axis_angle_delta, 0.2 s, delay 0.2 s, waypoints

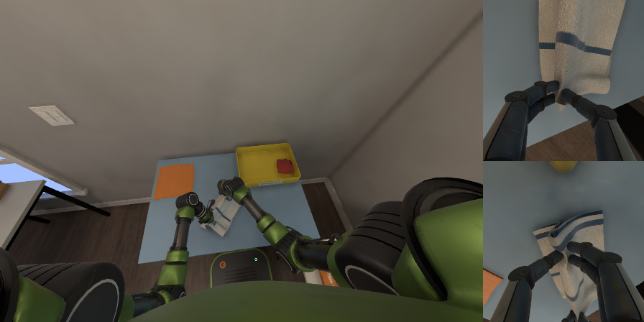R 476 28 868, 1 1 -100, -73 -68 -2, 5, tips 0 -8 144, 12 13 146, -12 14 146. L 347 135 868, 5 -1 -100, -62 -78 -3, 3, tips 0 5 143, 12 -14 145, -12 -17 146. Base. Head -8 56. Camera 103 -9 1779, 55 -8 -83, -14 -99 0

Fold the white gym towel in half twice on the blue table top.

right position: 4.8 5.0 4.7; rotation: -0.75 0.62 0.24 1.8; gripper: 0.0; thumb: 0.0 1.0 -0.4; index: 0.0 -0.7 -0.2; middle: 0.0 -0.9 -0.3
left position: 5.6 6.3 4.6; rotation: 0.02 -1.00 0.00 6.4; gripper: 0.0; thumb: 0.0 -0.6 -0.3; index: 0.0 0.7 -0.2; middle: 0.0 0.6 -0.2
base: 0.0 0.0 0.0
head: -0.7 -0.3
